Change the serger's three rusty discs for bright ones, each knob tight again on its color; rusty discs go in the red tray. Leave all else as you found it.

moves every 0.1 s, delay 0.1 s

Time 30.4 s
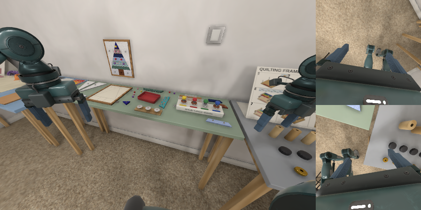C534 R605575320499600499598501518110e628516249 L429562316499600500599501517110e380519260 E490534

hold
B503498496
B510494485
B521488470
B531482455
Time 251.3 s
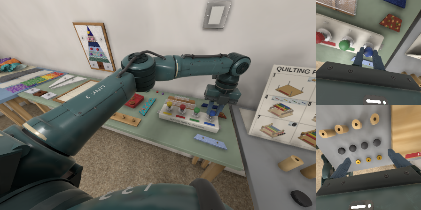C540 R637573255499600500594501465110e620514182 L562586337499600501592501462026e489532321 E521540

L500500500500557500500
L500500500500557500500e500503501
L500500500500557500500
L500500500500556500500e500500500
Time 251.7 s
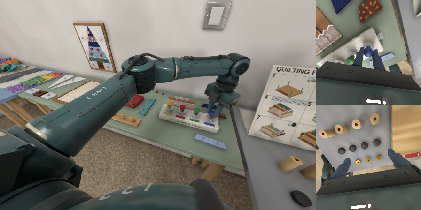C540 R637573255499600500594501465110e620515182 L562587337499600501533501406026e489534321 E521540

L501500500500556500500
L501500500500557500500
L501500500500556500500e500502500
L500500500500557500500
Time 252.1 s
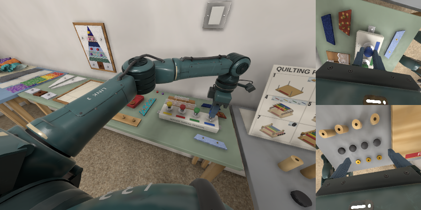C540 R636573255499600500594501465110e620515182 L562586337499600501453501412026e489535321 E521540

L500500500500557500500
L500500500500556500500e500499500
L500500500500557500500
L500500500500556500500
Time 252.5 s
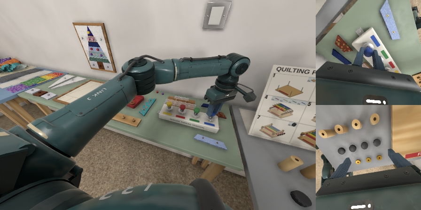C540 R636573255499600500594501465110e620514182 L562586337500600501403500476026e488535322 E521540

L500500500500557500500
L500500500500556500500e501500500
L500500500500556500500
L500500500500556500500
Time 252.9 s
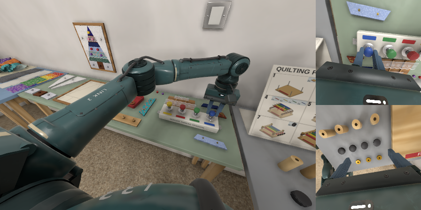C540 R636573255499600500594501465110e620515182 L562586337500600501417499556026e488536322 E521540

L500500500500553500500
L500500500500533500500
L500500500500512500500
hold
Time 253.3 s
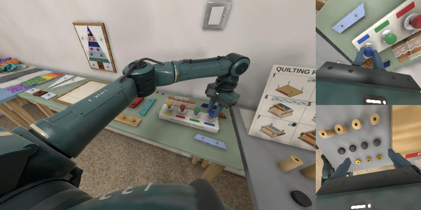C540 R636573255499600500594501465110e620514182 L562586337500600500464499593026e489537322 E521540

hold
L500500500500477500510e500496500
L500500500500454500508
L500500500500445500500
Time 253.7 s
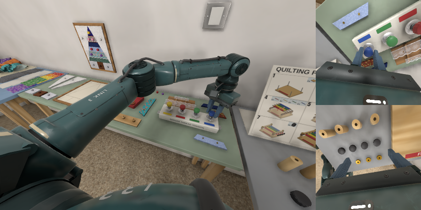C540 R637574255499600500594501465110e620515182 L562587337500600501444499583034e489537322 E521540

L500500500500444500500e500499500
L500500500500443500500
L500500500500444500500e500495499
L499500500500443500500
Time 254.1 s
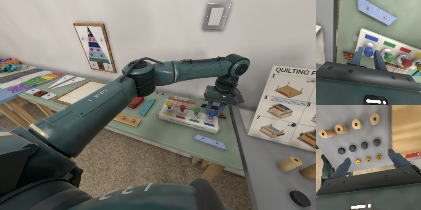C540 R636574255499600500594501465110e620515182 L562587337500600501401500515034e489537322 E521540

L500499500500443500500
L500499500500443500500
L500501500499444500500e501499500
L500500500499443500500
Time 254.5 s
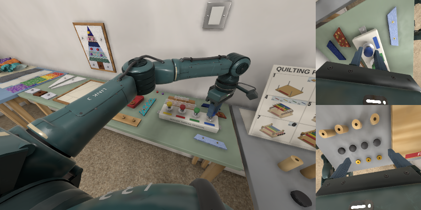C540 R636573255499600500594501465110e620515182 L562586337500600501423500437034e488535322 E521540

L500500500500443500500e500495499
L500500499500444500500
L500500500500444500500
L500500500500444500500
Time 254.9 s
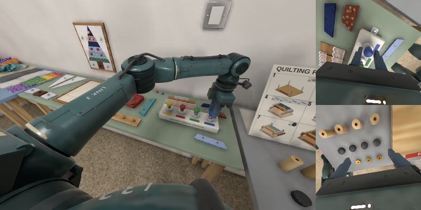C540 R636573255499600500594501465110e620515182 L562586337500600501495501400034e488534322 E521540

L500500500500444500500e501496499
L500500500500444500500
L500500500500444500500
L500500500499443500500e500496499
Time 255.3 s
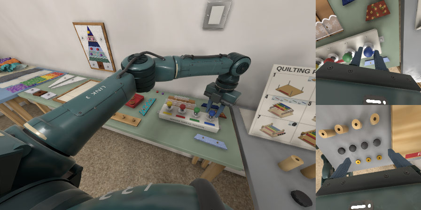C540 R636573255499600500594501465110e620514182 L562586337499600501571501430034e489533321 E521540

L500500500500444500500
L500500500500443500500
L500500499500443500500
L500500500500443500500e499495499
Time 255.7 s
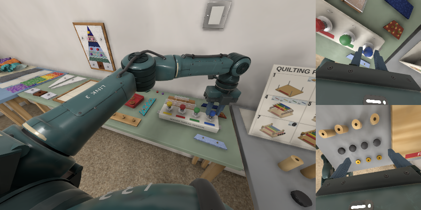C540 R637573255499600500594501465110e620514182 L562586337499600501600501505034e489532321 E521540

L500500500500451500482
L500500500500490500500
L500500500500532500500
L500500500500552500500
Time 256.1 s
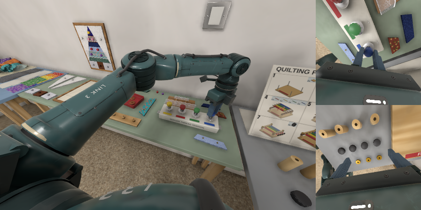C540 R636573255499600500594501465110e620515182 L562586337499600501591500541026e489531321 E521540

L500500500500556500500e499503501
L500500500500557500500
L500500500500557500500e499500500
L500500500500557500500
